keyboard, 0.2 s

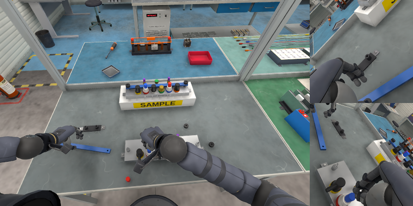R -25 573 231, -2 100 3, -57 -3 82, 0, tips 15 44 123, 24 50 125, 5 50 125, -10 43 56, -22 42 51. L -362 628 275, 0 100 0, -15 0 -99, 32, tips 15 -23 124, 24 -70 125, 6 -70 125, -10 -40 66, -22 -39 60. Base. Camera 694, 0 78 63, 100 0 0

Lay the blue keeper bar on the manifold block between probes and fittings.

R> thumb -1 -8 3 index 1 4 2 middle 1 3 2
